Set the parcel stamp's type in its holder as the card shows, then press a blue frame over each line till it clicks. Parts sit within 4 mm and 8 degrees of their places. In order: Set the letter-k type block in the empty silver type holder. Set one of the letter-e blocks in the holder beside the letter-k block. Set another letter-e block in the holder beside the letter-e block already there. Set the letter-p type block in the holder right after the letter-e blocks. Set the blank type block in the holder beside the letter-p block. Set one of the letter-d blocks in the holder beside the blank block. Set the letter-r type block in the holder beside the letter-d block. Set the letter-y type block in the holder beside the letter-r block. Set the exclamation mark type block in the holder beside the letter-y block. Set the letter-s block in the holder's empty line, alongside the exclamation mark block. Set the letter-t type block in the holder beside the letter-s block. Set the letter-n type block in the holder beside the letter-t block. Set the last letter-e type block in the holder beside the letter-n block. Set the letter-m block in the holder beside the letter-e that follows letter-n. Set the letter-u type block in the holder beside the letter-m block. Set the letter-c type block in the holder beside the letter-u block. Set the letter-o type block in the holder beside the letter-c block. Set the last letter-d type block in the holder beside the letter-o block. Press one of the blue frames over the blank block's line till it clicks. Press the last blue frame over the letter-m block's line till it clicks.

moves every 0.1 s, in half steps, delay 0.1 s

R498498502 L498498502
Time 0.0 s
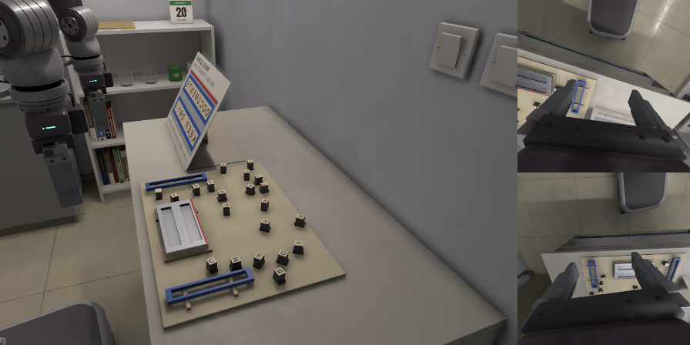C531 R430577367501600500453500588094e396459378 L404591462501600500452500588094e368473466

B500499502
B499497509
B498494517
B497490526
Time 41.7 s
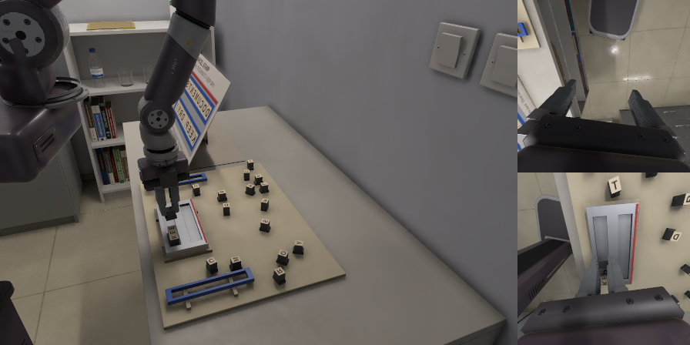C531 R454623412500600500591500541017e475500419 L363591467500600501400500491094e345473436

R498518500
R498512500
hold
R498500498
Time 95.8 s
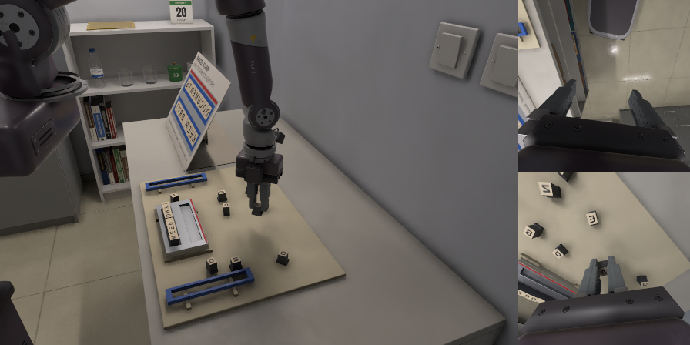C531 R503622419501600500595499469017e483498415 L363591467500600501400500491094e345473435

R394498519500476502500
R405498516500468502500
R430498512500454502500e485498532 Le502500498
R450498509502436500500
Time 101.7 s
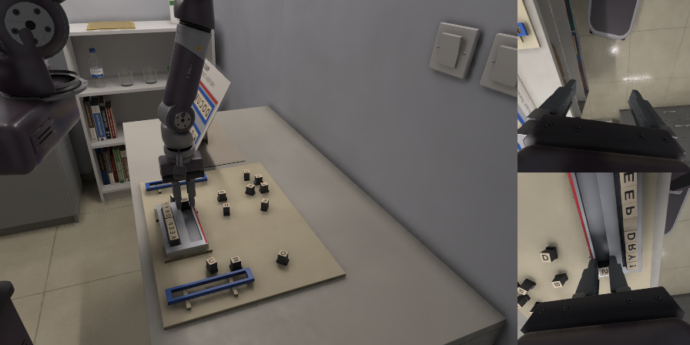C531 R459630430500600499406500465027e470505438 L363591467500600501400500491094e345473435

R498484500
R498476498500502500500
R498472500500506500500
R495480505500522500500
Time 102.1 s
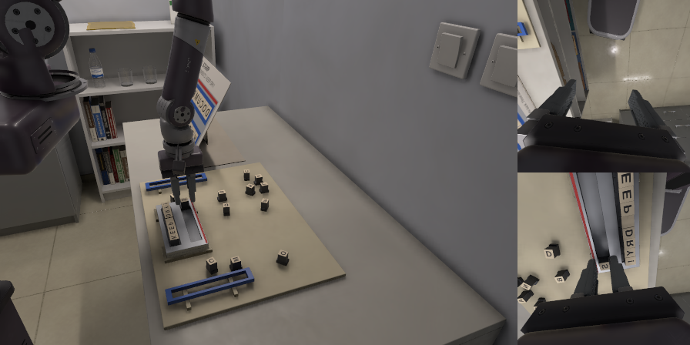C531 R459627430500600500406500466025e469502437 L363591467500600501400500491094e345473435

R490490513500542500500
R485494522500566500500
R482496528500584500500
R479498531500596500500
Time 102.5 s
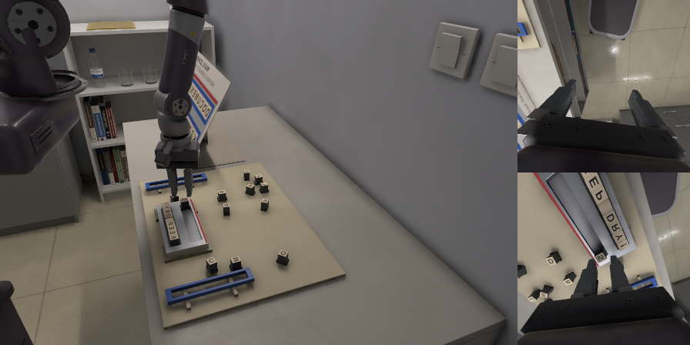C531 R457625434500600500400500505025e466499440 L363591467500600501400500491094e345473435

R477500533500602500500
R480500529502592500500
R483502522502574500500
R488508512500550500500
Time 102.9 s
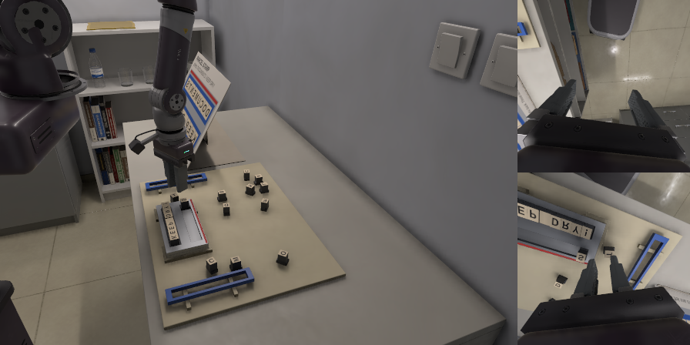C531 R453625441500600500428500569025e459499448 L363591467500600501400500491094e345473435

R493512507500530500500
R495512503
R498508500502502500500
hold
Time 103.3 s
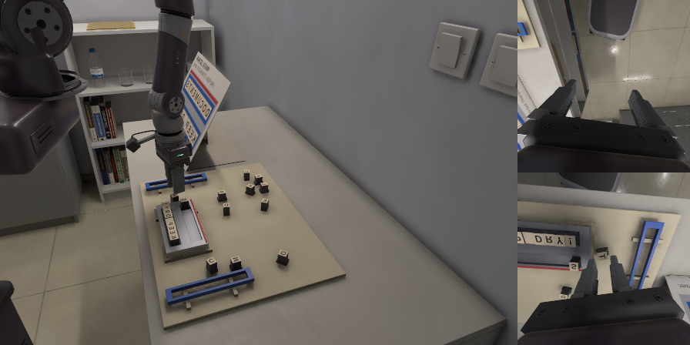C531 R452628443500600500442500582025e457502450 L363591467500600501400500491094e345473435

R498500498
hold
hold
R498502498
R498508498
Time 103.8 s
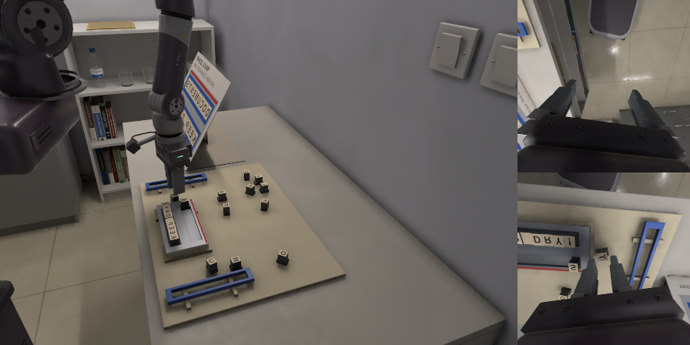C531 R451628443500600500442500582025e457502450 L363591467500600501400500491094e345473435

R498518498500502500500
R498524498
R498520498
R498510498500500500487
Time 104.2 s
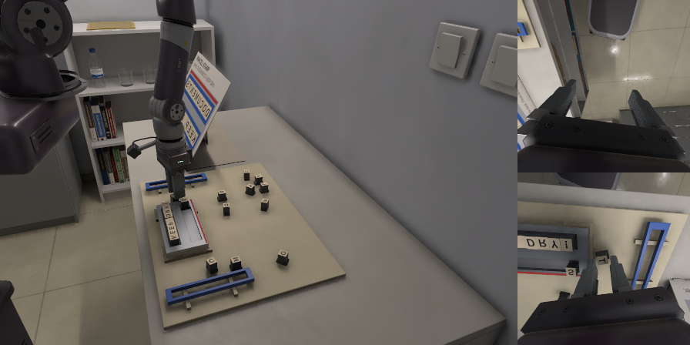C531 R451632443500600500443500582025e458506451 L363591467500600501400500491094e345473435

R496504497
hold
hold
R498498498
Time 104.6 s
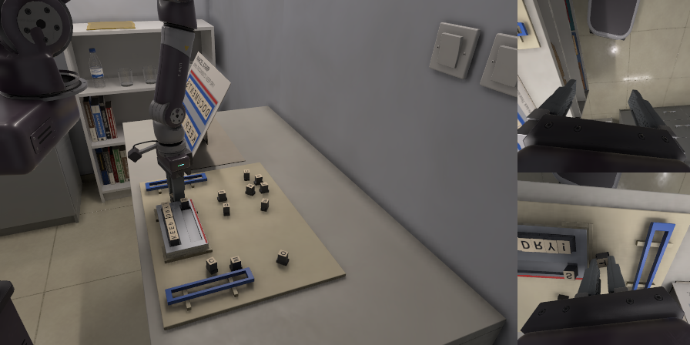C531 R451634443500600500443500582017e458508451 L363591467500600501400500491094e345473435

R498490498
R498478498
R498460498
R499448496500506500500
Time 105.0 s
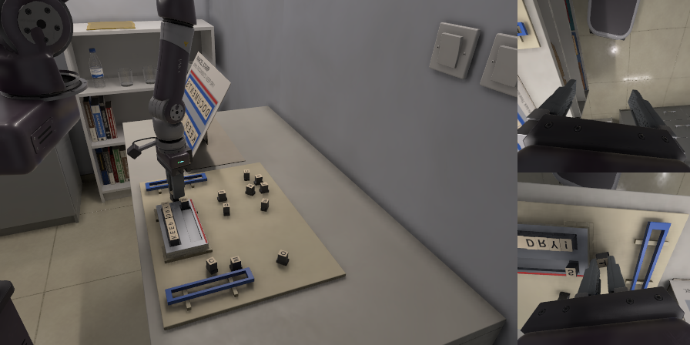C531 R451629443500600500443500582017e458503450 L363591467500600501400500491094e345473435

R501452492500520500500
R506464487500536500500
R511480477500560500500
R514494472500578500500
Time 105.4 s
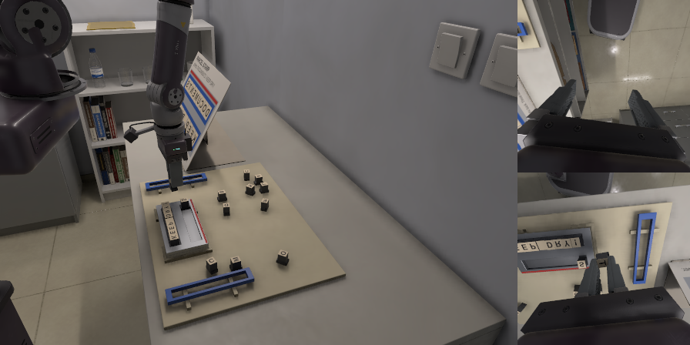C531 R453622441500600501462499592017e458496447 L363591467500600501400500491094e345473435

R515498466498592500500
R518498462498602500500
R518498460500606498500
R518498462500604498500
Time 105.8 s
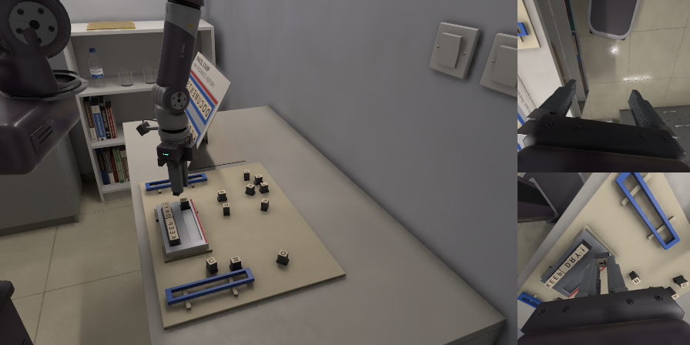C531 R457622432500600500542500591017e465496438 L363591467500600501400500491094e345473435

R515498464498600500500
R515498468498588500500
R512502475500566498500
R506506485500546498500
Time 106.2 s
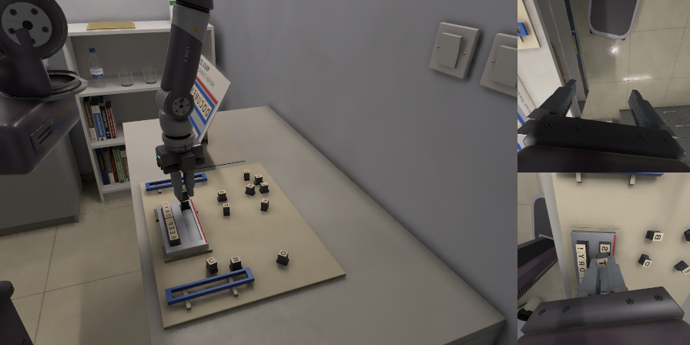C531 R461622426500600500589500546017e470496431 L363591467500600501400500491094e345473435

R501514490500526500500
R501522496500510500500
R498518498
R498510500
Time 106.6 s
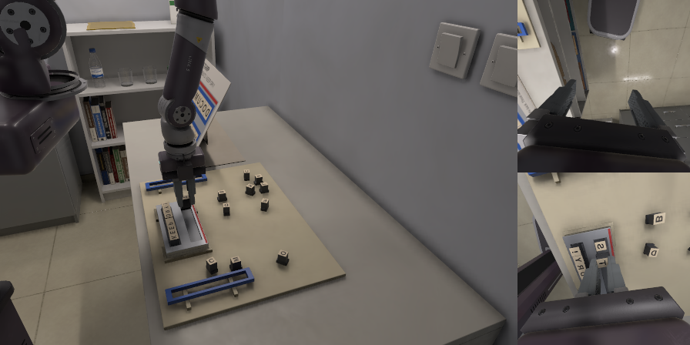C531 R461626425500600500594500534017e472500430 L363591467500600501400500491094e345473435

R498504498
R498500498
hold
hold
R498500500
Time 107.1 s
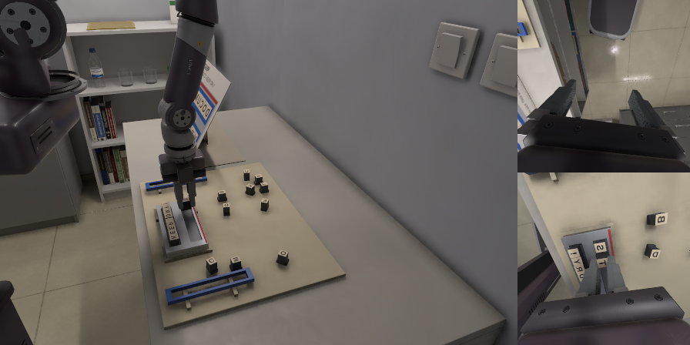C531 R461627425500600500594500535017e472501430 L363591467500600501400500491094e345473435

R496502501
R496506501
R498508500
R498508498
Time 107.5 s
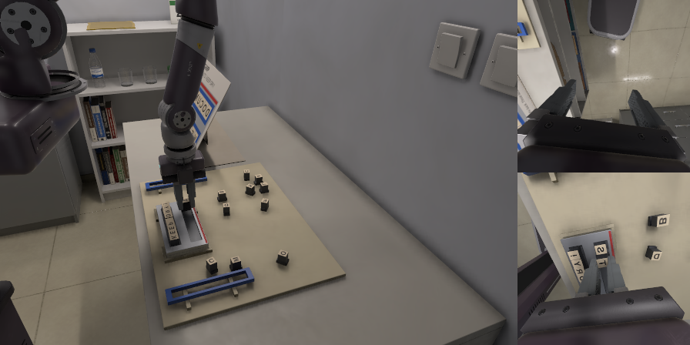C531 R461628425500600500594500535017e472502431 L363591467500600501400500491094e345473435

R498508498
R498508498
R498508500
R498508500
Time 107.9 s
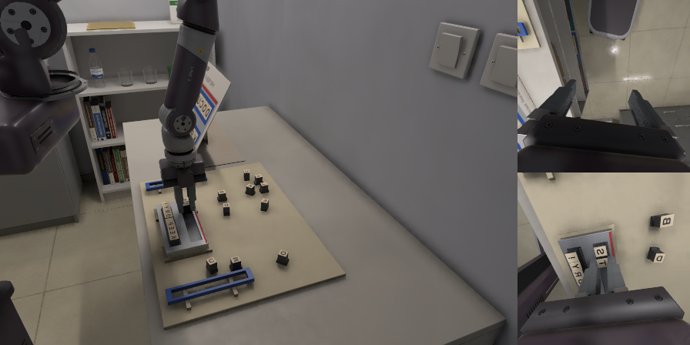C531 R461630425500600500594500535017e472505431 L363591467500600501400500491094e345473435

R498498498
hold
hold
hold
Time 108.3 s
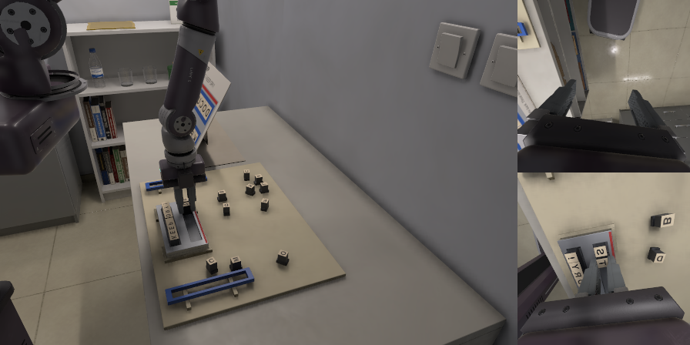C531 R461630425500600500594500535017e472505431 L363591467500600501400500491094e345474435

hold
hold
R497498504
R495498507
R495498505
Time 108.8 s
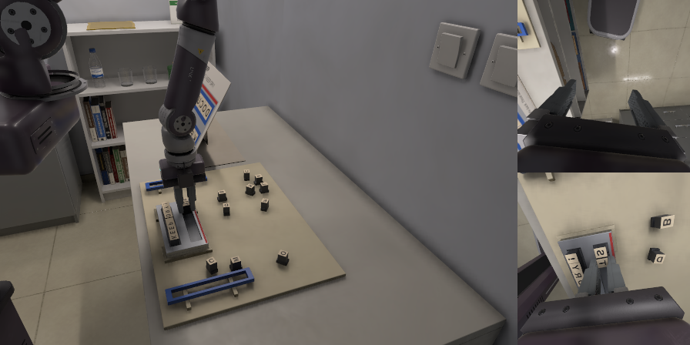C531 R461630426500600500594500535017e472505432 L363591467500600501400500491094e345473435

hold
hold
R498498498500500500500
hold
hold
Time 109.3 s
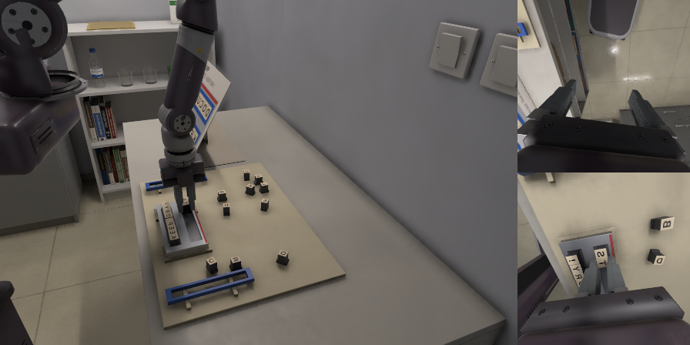C531 R461630426500600500594500534017e472505433 L363591467500600501400500491094e345473435

hold
R498498500500500500511
hold
R498492500
R498484500502498500500
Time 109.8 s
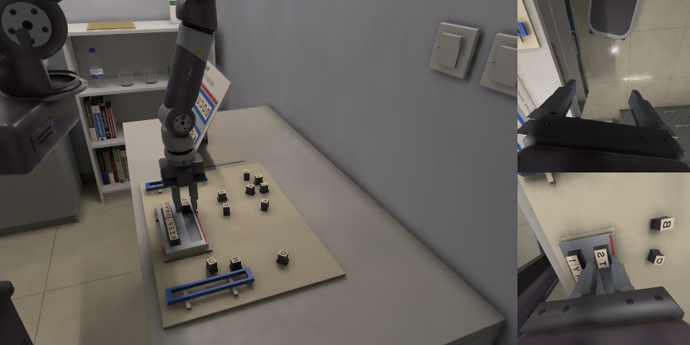C531 R461630426500600500594500534028e471505433 L363591467500600501400500491094e345473435

R498476500502496500500
R500472500500492500500
R502480500500478500500
R506490503500460500500
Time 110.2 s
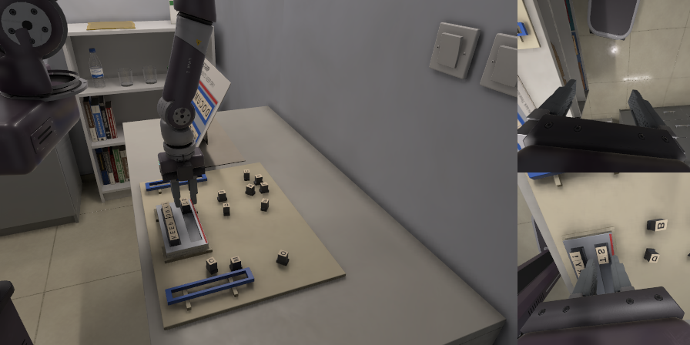C531 R461625427500600500592499540028e470499432 L363591467500600501400500491094e345473435

R509496505500438500500
R513498510500418500500
R515498510500408500500
R517498511500402500500
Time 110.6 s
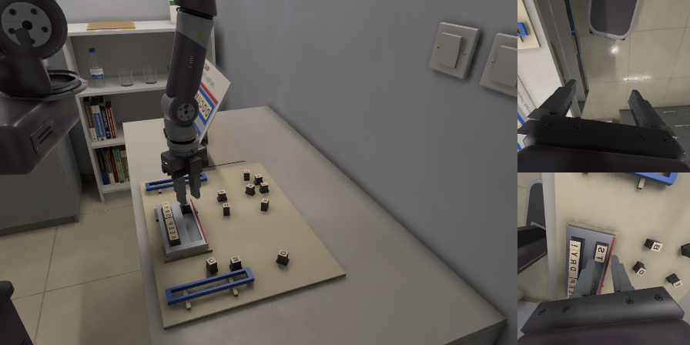C531 R463625428500600500567500575028e470499433 L363591467500600501400500491094e345473435

R515500510500400500500
R515500510500402500500
R515498510500402500500
R515498510500402500500
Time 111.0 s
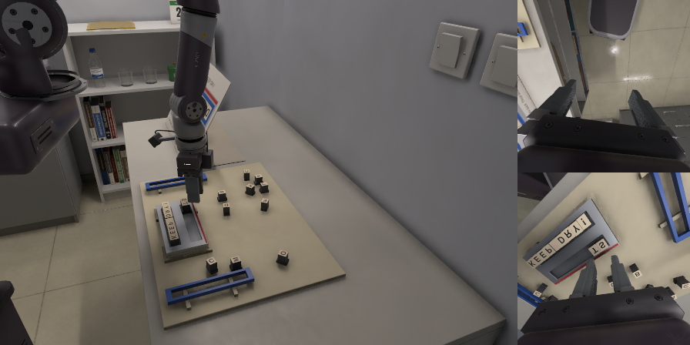C531 R467625431500600500497500600028e470498433 L363591467500600501400500491094e345473435

R517498511502406500500
R520498513502414500500
R531498521500430500500
R546498533500450500500
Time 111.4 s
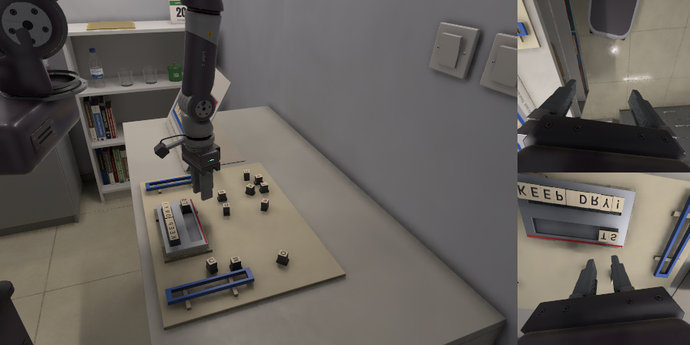C531 R471625434500600500432500574028e471498433 L363591467500600501400500491094e345473435

R564498546500470500500
R580498558500486498500
R582500561
R575500553500498500500
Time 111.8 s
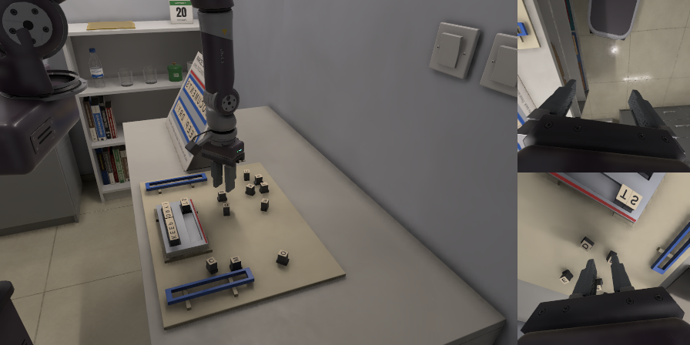C531 R485625444500600500415500553028e473500436 L363591467500600501400500491094e345473435

R555504538
R537510524
R519510511
R504506501
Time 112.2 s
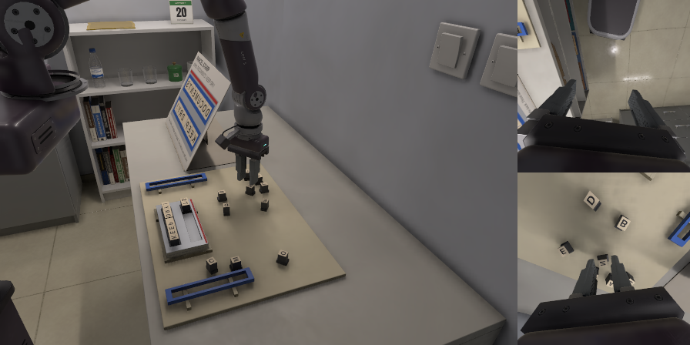C531 R498627453499600499415500552028e475506438 L363591467500600501400500491094e345473435

R498502498
hold
hold
R498502498
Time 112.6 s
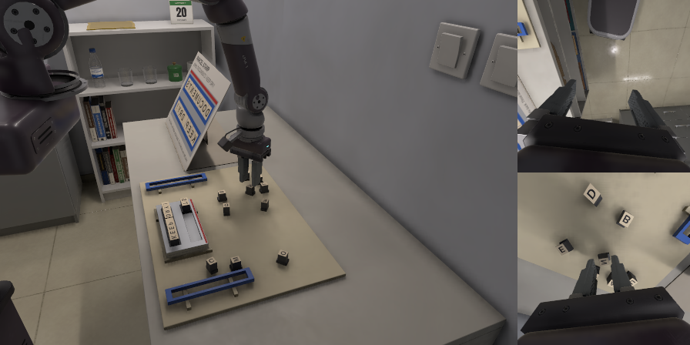C531 R499628453500600500415500553028e475507439 L363591467500600501400500491094e345473435

R498510500
R498518500
R498522498
R498518498
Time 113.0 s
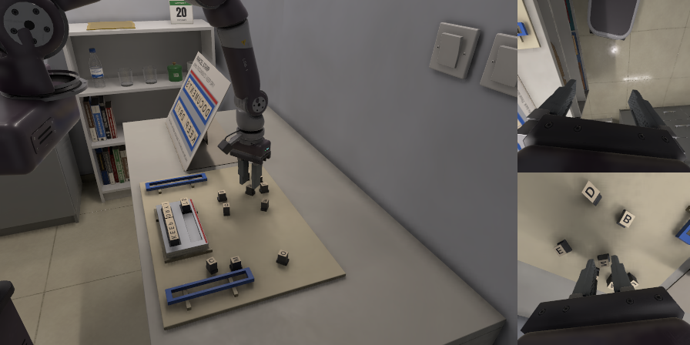C531 R499630454500600500415500553028e476509439 L363591467500600501400500491094e345473435

R498512498500500498484
hold
hold
hold
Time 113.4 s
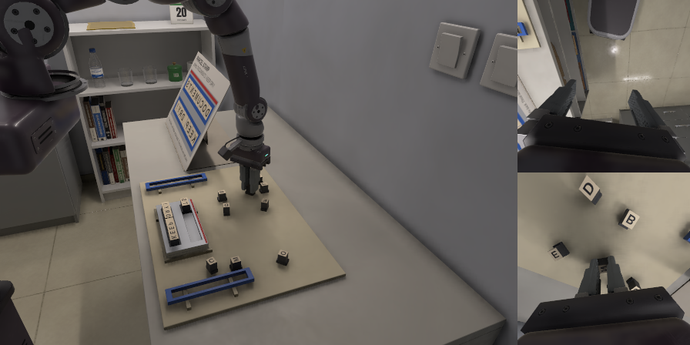C531 R499634453500600500415500553017e476512439 L363591467500600501400500491094e345473435

hold
R498488498
R498474498
R498458498502502500500
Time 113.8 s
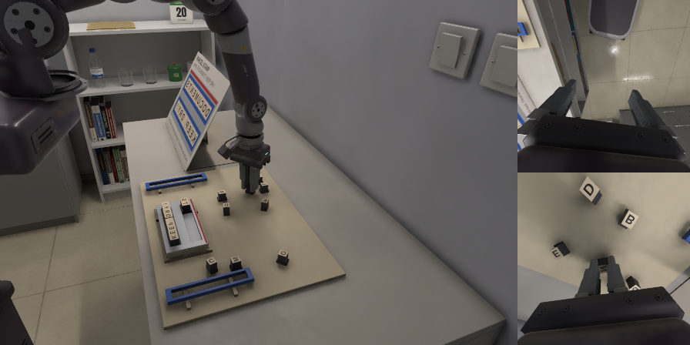C531 R499631454501600500415501553017e476510439 L363591467500600501400500491094e345473435

R496448497500508502500
R493454493500524502500
R488468488500544500500
R484484486500568500500
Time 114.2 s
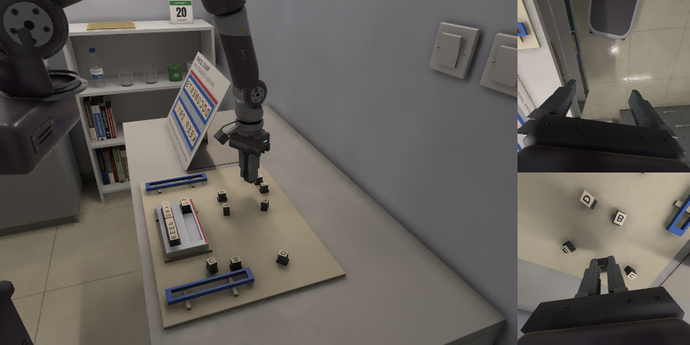C531 R497622452501600500426500568017e474501437 L363591467500600501400500491094e345473435

R482494483500584500500
R481498481500594500500
R477498478500600500500
R477498478500600500500
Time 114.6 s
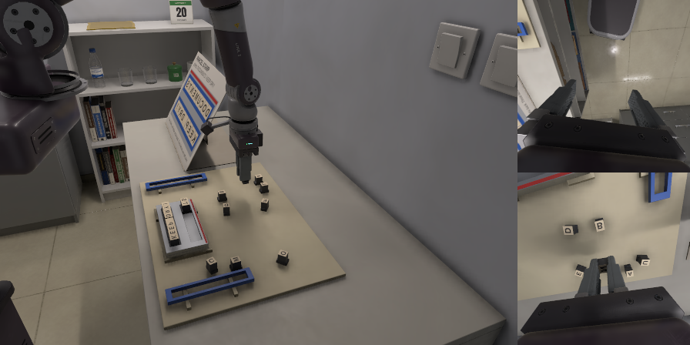C531 R493622449501600500488500599017e473499436 L363591467500600501400500491094e345473435

R477496480500600502500
R479496481500602500500
R477498478500600500500
R473498476500588500500
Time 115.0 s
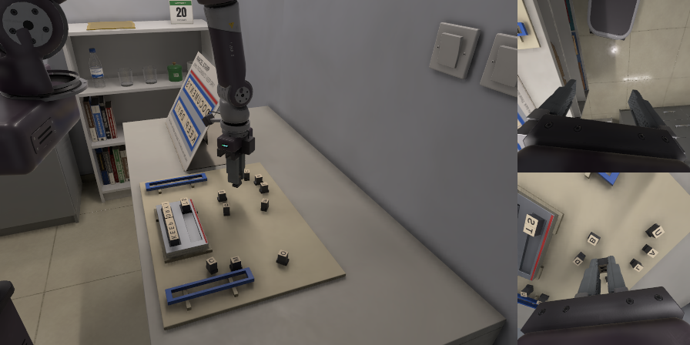C531 R489622445500600500553500585017e473497435 L363591467500600501400500491094e345473435

R468498471500576500500
R453498459500556500500
R439498445500538500500
R425498432500526500500
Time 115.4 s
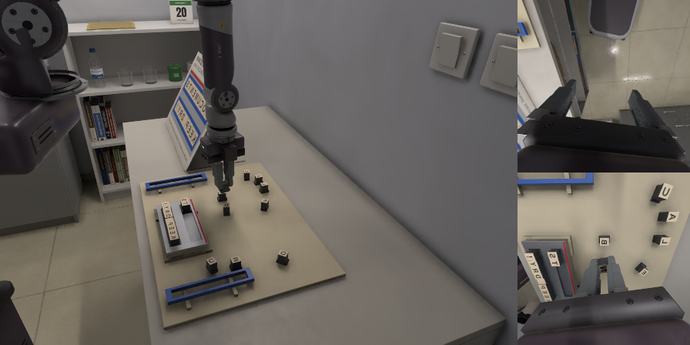C531 R481622438500600500588500548017e472496433 L363591467500600501400500491094e345473435

R418498427500516502500
R430500437500510502500
R446504452498508500500
R468514471498506500500
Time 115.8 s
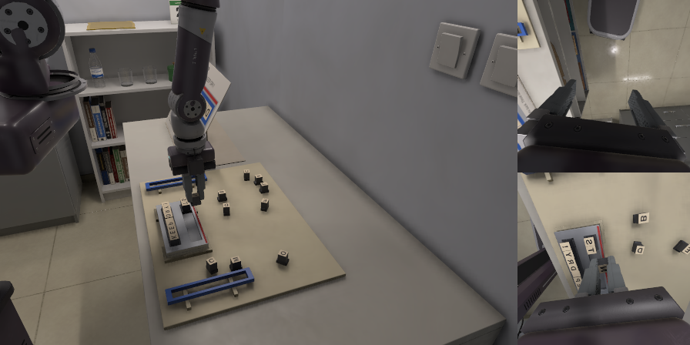C531 R465622424500600501593500537017e471495427 L363591467500600501400500491094e345474435

R486522488
R495520495
R498512498
hold
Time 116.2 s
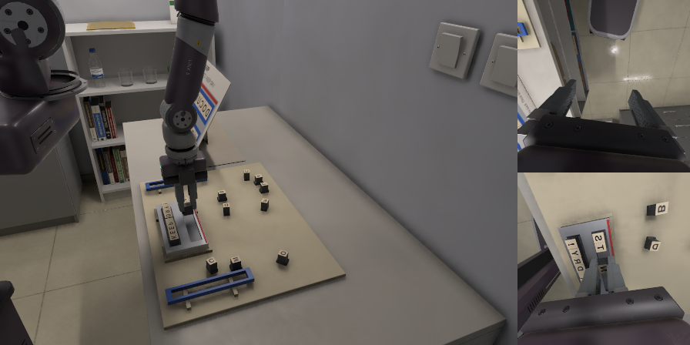C531 R463627421500600500594500535017e472501426 L363591467500600501400500491094e345473435

R498500500
Re519506507
Re518504505
hold
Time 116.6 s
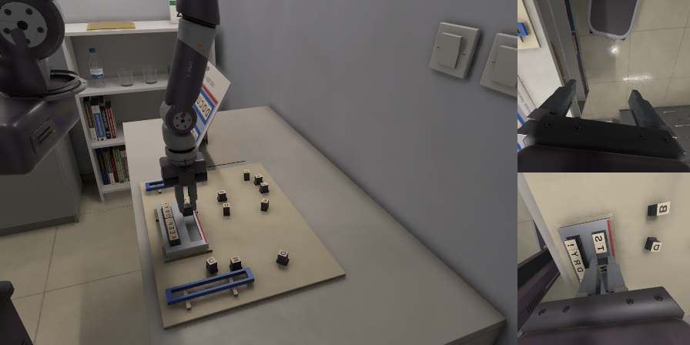C531 R463627421500600500594500535017e473501426 L363591467500600501400500491094e345473435

hold
hold
R496500499
R496502501
R498506502
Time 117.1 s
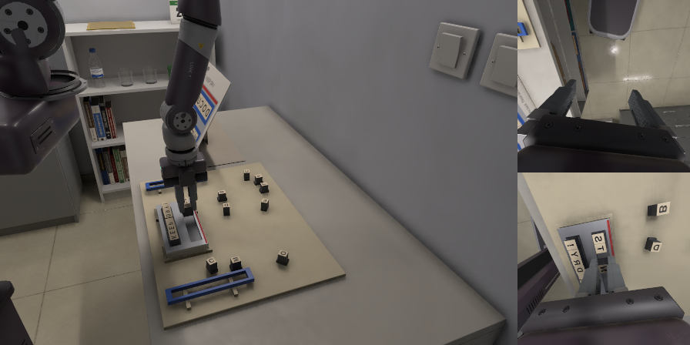C531 R462627421500600500594500535017e474502427 L363591467500600501400500491094e345473435

R500508500
R498508498
R498508498
R498508498
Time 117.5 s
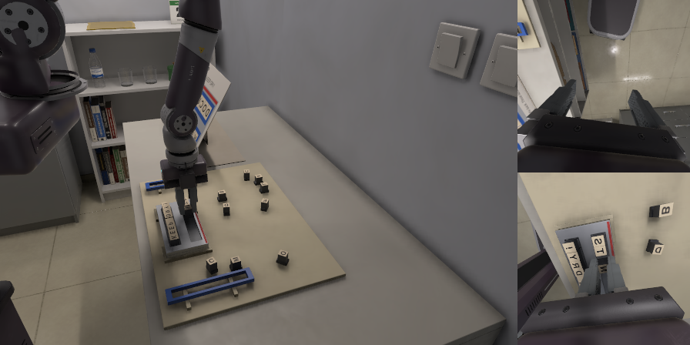C531 R462629422500600500594500535017e474504427 L363591467500600501400500491094e345473435

R498508498
R498508498
R498498498
hold
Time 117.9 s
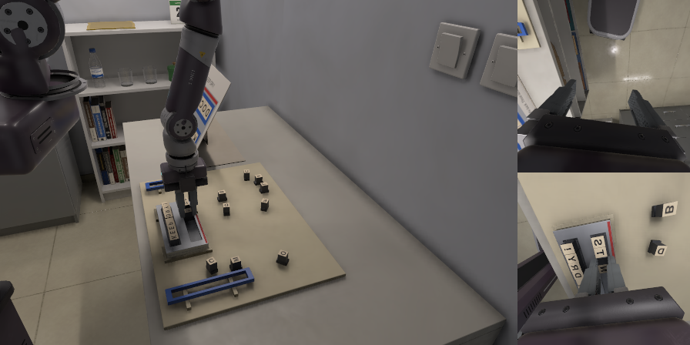C531 R462631421500600500594500535017e474505427 L363591467500600501400500491094e345474435

hold
hold
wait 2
R498498500500500500511
hold
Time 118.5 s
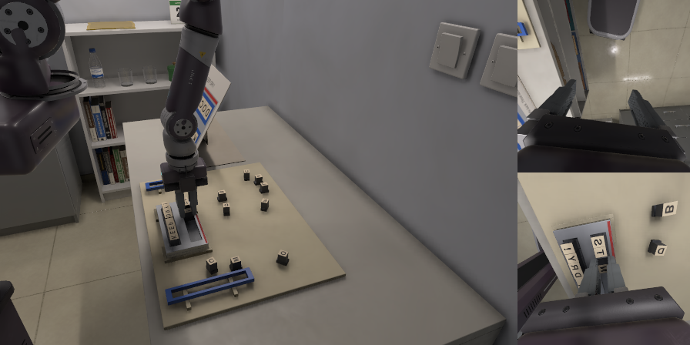C531 R463631421500600500594500535017e474505427 L363591467500600501400500491094e345473435

hold
R498494498
R498488498
R500478500
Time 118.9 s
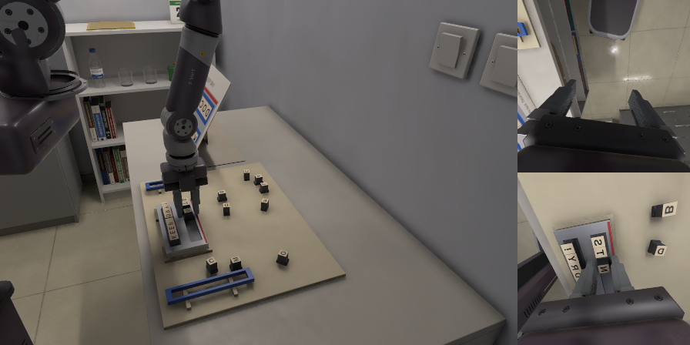C531 R462630421500600500594500535028e474504427 L363591467500600501400500491094e345473435

R504472501
R518476505500502500500
R539486512
R566494520500504500500
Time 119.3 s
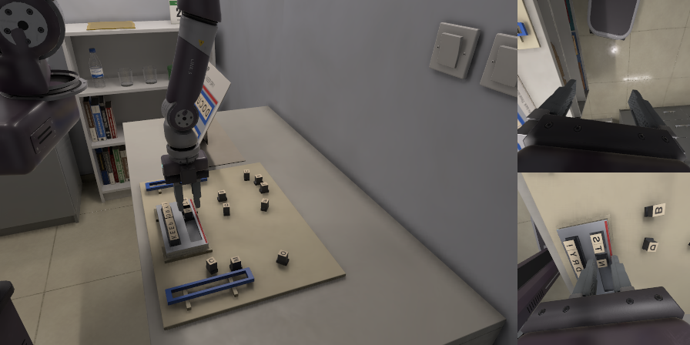C531 R464625422500600500594500534028e473499427 L363591467500600501400500491094e345473435

R589498525500504500500
R599500531500500500500
R597500530500494500500
R589498527500478498500
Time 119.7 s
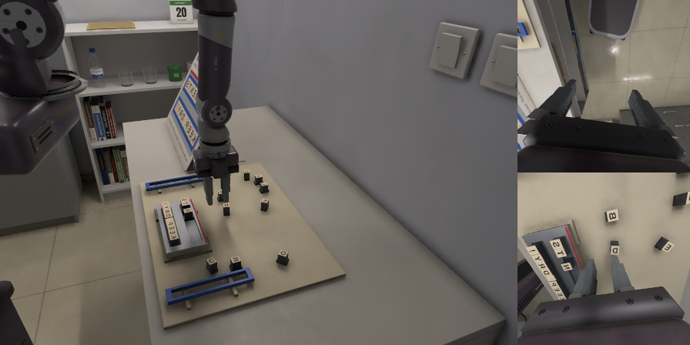C531 R483625428500600500594500533028e477498425 L363591467500600501400500491094e345473435

R576496521500458498500
R564498517500438500500
R556498516500420500500
R547498513502418498500
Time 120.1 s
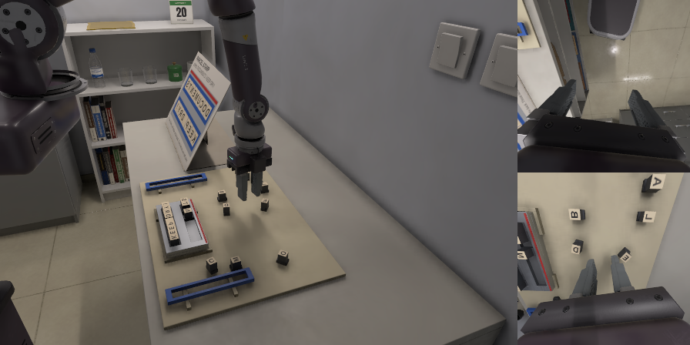C531 R500625433499600499580501560028e480502425 L363591467500600501400500491094e345473435

R541500512502426498500
R531504509500442500500
R518510505500462500500
R510510501500480498500
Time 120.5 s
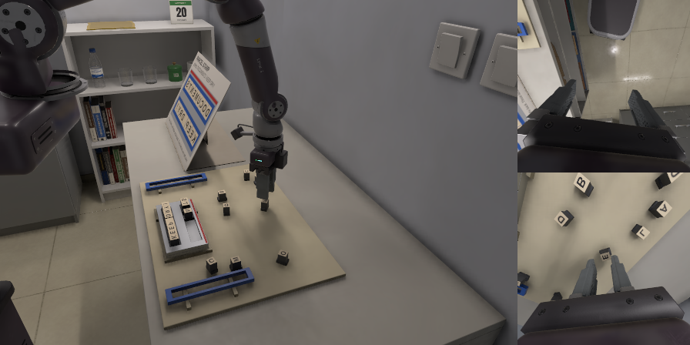C531 R510626436499600499537501593028e482505425 L363591467500600501400500491094e345473435

R502508500500492498500
R498504500
R498500498
hold
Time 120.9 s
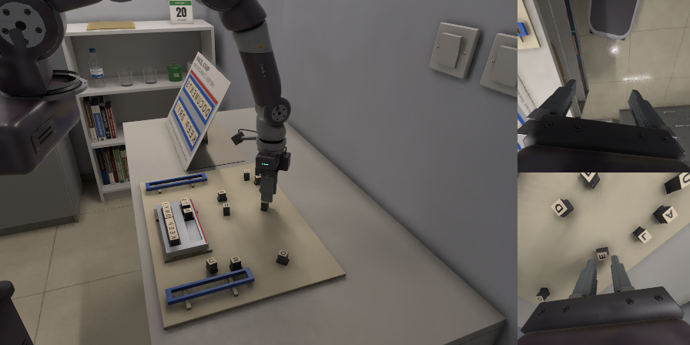C531 R511628436500600499528501596028e483508426 L363591467500600501400500491094e345473435

hold
R498502500
R496508499500502500500
R496516497
R496522497
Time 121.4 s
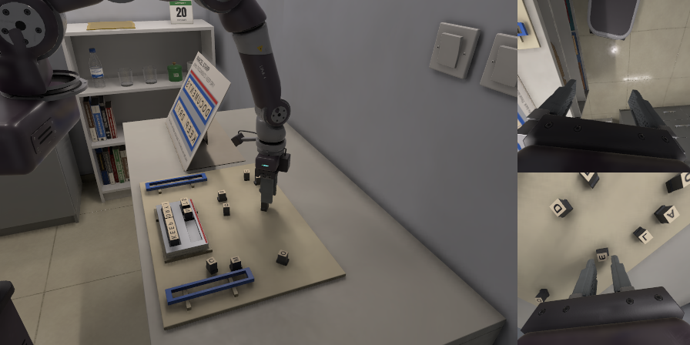C531 R511630436500600499529501596028e483510426 L363591467500600501400500491094e345473435

R496520497
R498512500502500500484
hold
hold
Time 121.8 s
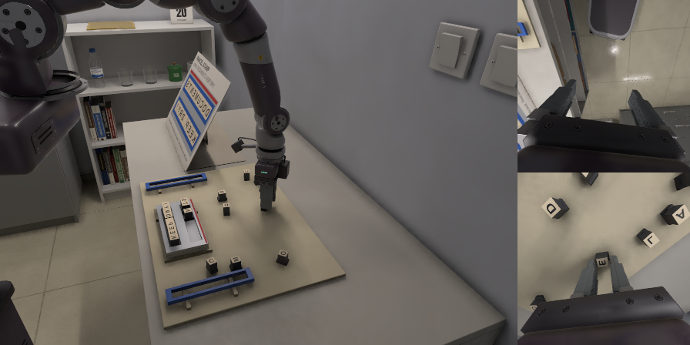C531 R511634436500600500529500596017e483513426 L363591467500600501400500491094e345473435

hold
hold
R498490498
R496476497500502498500
R496458497
